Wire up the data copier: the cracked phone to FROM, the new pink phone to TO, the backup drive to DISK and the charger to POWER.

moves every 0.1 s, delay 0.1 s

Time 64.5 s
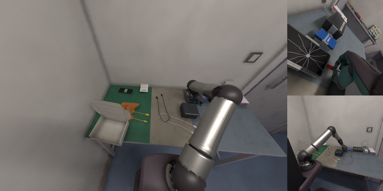C547 R619672384491599489599507486000t516538606i519552608m506543571r490541563l479539557e586571316

R496498504
R497498506t502509495i502491494
R498498508500500500500
R498498510t503510495i503490493m500500499r500500499l500500499
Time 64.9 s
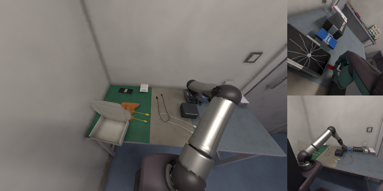C547 R618672385491599489599507485000t516538606i519552609m506543570r490541562l479540556e586572317

R498498512
Rt504511494i503488492
hold
R497499507t505512493i503487491m500500499r500501499
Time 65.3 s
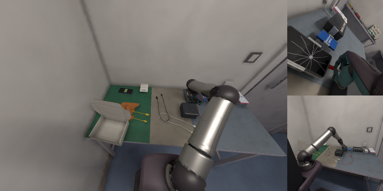C547 R618672387492599489599507485000t514539606i519552609m506543569r490541561l478540555e585573318

Ri503486490
Rt505513492l500500499
Rt505514492i504485489m500500499
R497499506t505512493i503487491
R497499503t504504497i501496495m500500502r500500502l501500502
R497498501t503495501i499506498m500501504r500499505l500500503
R497498499t503492501i499509499m500501504l500500503
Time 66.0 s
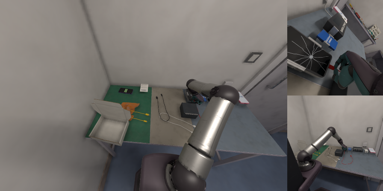C547 R618672387492599489599507485000t514540606i519553609m507544568r490542560l478540555e585573319

R498495498t503491501i499509499m500501503r500498503
R500490496t503493500i499506500r500500502l500500502
R502479495t502497500i500502500m500500502r500500501
R506468496t501500500
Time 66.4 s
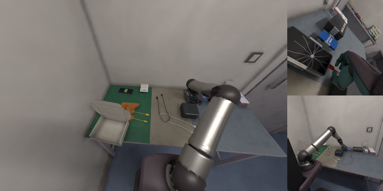C547 R618671386491599489599507485007t518531606i518563607m507545572r490540565l478540558e585572317

R517466493t499501500i500499500l501499501
R534475487t499501500m500499501
R546489477501496499500t499495500i499505500
R550502465504489497500
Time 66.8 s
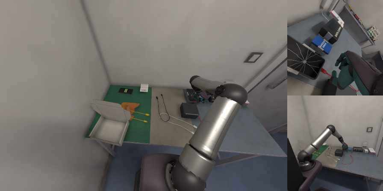C547 R623661384492599489599507485007t518531606i518563607m507544574r490540566l479539560e586567313

R547510456506482496500
R542514450508477494500
R537519450509476495500
R532526454509476496500
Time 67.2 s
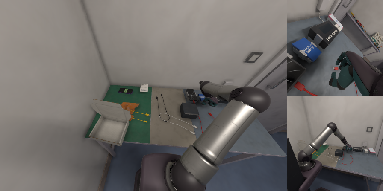C547 R638663373497600494600503501015t517526606i517568608m507544574r490540566l479539560e592561301

R524530463508479498500
R514532475505485500500
R506525486503491500500
R501516494
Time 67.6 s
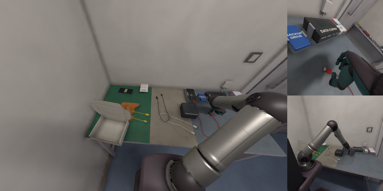C547 R648672361501600502597499525015t517526606i517568608m507544574r490540566l479539560e596558293

R500507497
hold
hold
hold
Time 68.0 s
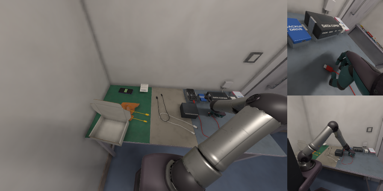C547 R648677359501600503596498529015t517526606i517568608m507544574r490540566l479539560e597560293

R501503498500498500500t500505500i500495500
R502506496500496500500
R502508495500495500500t500502499i500498499
R502508496t501509496i502492496m500500498r500500498l500500498
R501508497t500500499i500497499m499500500r499500500l500500499
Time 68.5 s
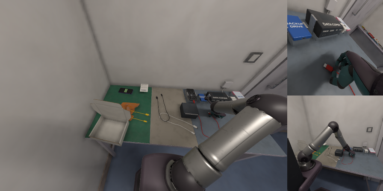C547 R649679358500600503595499532009t517530606i518564607m507543574r490540566l479539560e598560293

R500508498t501507497i502490497m500500498r500500498l500500498
R499506499t500498501i500500501m500500501r500500501l500500501
Rt500497502i499504502
hold
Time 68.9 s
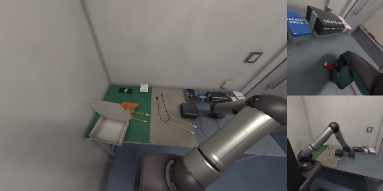C547 R649681358500600503594499533001t518534604i519557605m506543573r490540565l479539558e599562293

Rt500502502i500497502
Ri500496501
Rt500504500i501495500
Rt500504500i501495500
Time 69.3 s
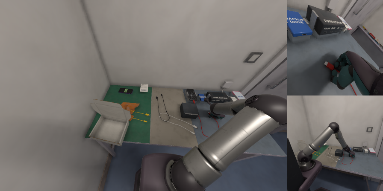C547 R649681358500600503594499533001t518534607i518558608m506543574r490540566l479539559e599562294

Ri501495500
Ri501495500
Rt500502500
Rt500502497i500495497
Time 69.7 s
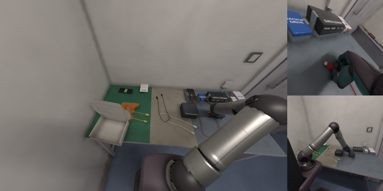C547 R649681358500600503594499533000t518537607i520553609m506543574r490540566l479539559e599562294

Rt500503497i500495497m500500499r500500499l500500499
Rt500504497m500500498r500500498
Rl500500498
Ri501496498m500500498
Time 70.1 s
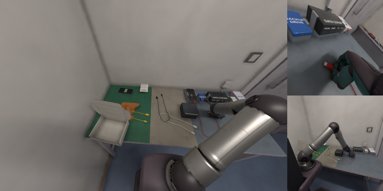C547 R649681358500600503594499533000t518537606i519552608m507543573r490540565l478539558e599562294

hold
Rr500500499
hold
R500496499
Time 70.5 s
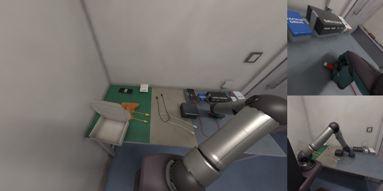C547 R649681358500600503594499533000t518537606i520552608m507543571r490540563l478539557e599562294

R500490499
R501485498500502500500
R502481497500507500500
R505478495500513500500
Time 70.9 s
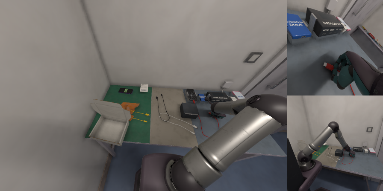C547 R649678358500600503595499532000t518537606i520552608m507543571r490540563l478539557e598561293

R509473494500520500500
R512472491500524500500
R515475489500526500500
R517480488500524499500
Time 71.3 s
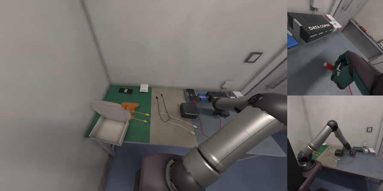C547 R653670356501600503599498511000t518537606i520552608m507543571r490540563l478539557e597558291

R516486488500521499500
R512491491500515499500
R507495494
hold
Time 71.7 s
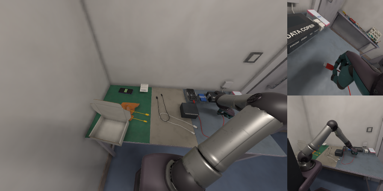C547 R658666353503600503599498489000t518537606i520552608m507543571r490540563l478539557e596558292

hold
hold
hold
R500502508
R501505517500501500500
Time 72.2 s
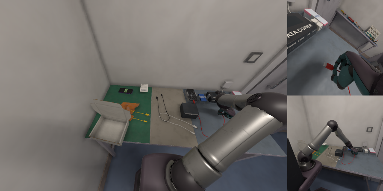C547 R658666352503600503599497487000t518537606i520552608m507543571r490540563l478539557e596558292

R502509530500502500500
R502512538500503500500
R503511542
R502509540
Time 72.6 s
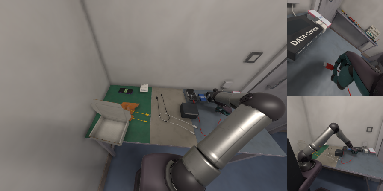C547 R659669364503600502599498485000t518537606i520552608m507543571r490540563l478539557e598566299

R502506535500501499500
R502503529
R501501519
R500500510
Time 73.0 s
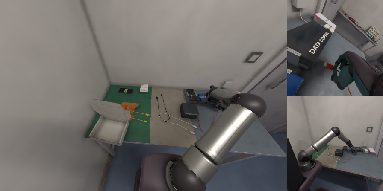C547 R660671373503600502599497484000t518537606i520552608m507543571r490540563l478539557e599572305

hold
hold
hold
R499498503
R499498507
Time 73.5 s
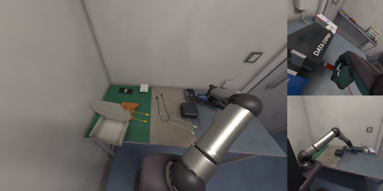C547 R660671375503600502599497484000t518537606i520552608m507543571r490540563l478539557e599574306

R499498510
R500498510
R500499509
R500499507
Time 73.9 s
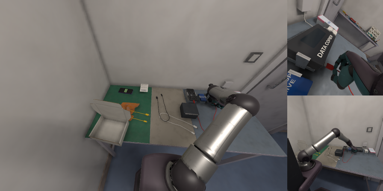C547 R660671378503600502599497484000t518537606i520552608m507543571r490540563l478539557e599576308

R500500504
R500501502
R501502500
R500502501
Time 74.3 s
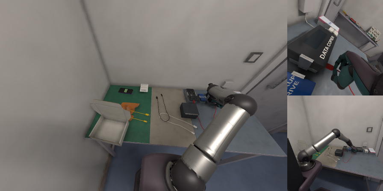C547 R660671380503600502599497484000t517537606i520552608m507543571r490540563l478539557e599577309

Rt501505498i501494497m500500499r500501499
R499499503t501506497l501501499
R498498504t501504499i500496498
R498498506t501504498
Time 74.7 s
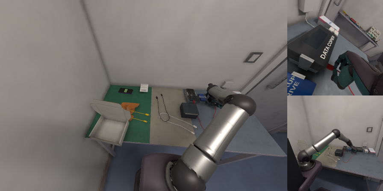C547 R661672380503600502599497484000t517537606i520551608m507543570r490541562l479540557e599578310

R497498508
R498498510
R497498512t502505498i501495497
R497499512i501494496
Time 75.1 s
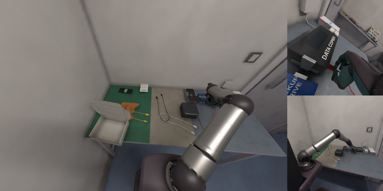C547 R661672382504600502599497484000t516538606i519552608m507543570r490541562l479540556e599579311

R497499511t503506497i502493496
R497499509
Rt503507496i502492495m500500499
hold
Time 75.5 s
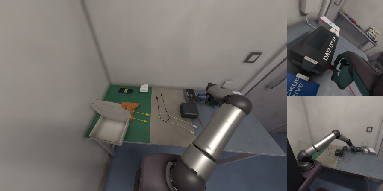C547 R661672383504600502598497483000t517538606i522552608m507543570r490541562l479540556e599581312

Rt501509496i498492495r500500499l500500499
Rt500509497i496495496
Rt500506499i497497498
Rt502505498i499495497r500500501l500500501
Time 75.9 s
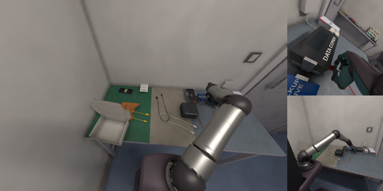C547 R661672383504600502598497483000t515538606i520551608m507543569r490541561l479540556e599581312

hold
R497499506t503504498i501495497m500500501
R497499503t503499500i500502498m500500502r500500502l500499501
R497499500t503494501i499509499l500500502
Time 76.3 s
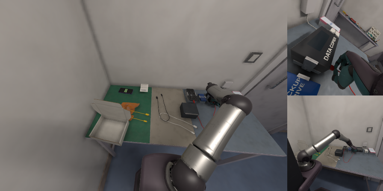C547 R661672383504600502599497483000t515538606i519552608m507543570r490541562l479540557e599581312

R497500497t502491502i499511499m500500502r499500502l500500502
R498495494t502490503i499511500m499500502r499500502l500500502
R499487492t502493500i499508500m499500502
R499474490t500499499i499502501m500500502r500499501
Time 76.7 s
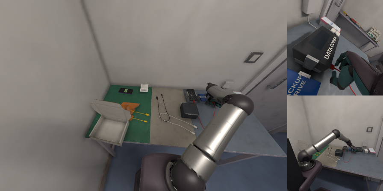C547 R660672382503600502599497484009t518529608i518564607m506543572r490541565l478540559e599579310

R498461488
R493459482500505501500t499500499i500499500
R486467473500515503500e489473488
R479478465500525504500t500499500
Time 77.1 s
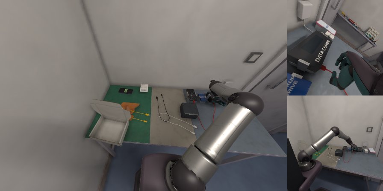C547 R659661378503600503598497481010t517529606i517565608m507543574r490540566l478539559e598572306

R474487458500532505500
R471491455500535505500
R470493452499536505500
R469494452499537505500
